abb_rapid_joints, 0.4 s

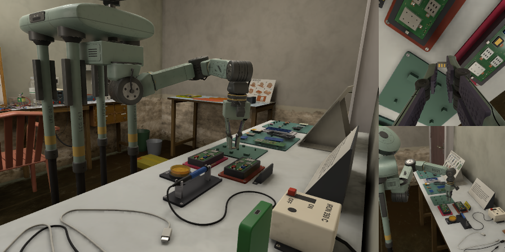R joints -73 106 88 114 75 89 13, 648 116 60, -3 4 -100, -81 -59 0, 13. Torso joints 608. Base. Camera 999 -647 289, -57 80 -21, 81 58 3
MoveAbsJ [-72.5,106.2,87.5,114.2,74.9,88.5,12.7], vmax, fine, tool0;
g_MoveTo 13.5;
Set_torso [607.9];
Set_base [0.0,0.0,0.0];

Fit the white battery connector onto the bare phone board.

MoveAbsJ [-73.6,102.8,83.6,121.0,77.1,90.2,48.1], vmax, fine, tool0;
g_MoveTo 9.8;
Set_base [0.0,0.1,0.0];
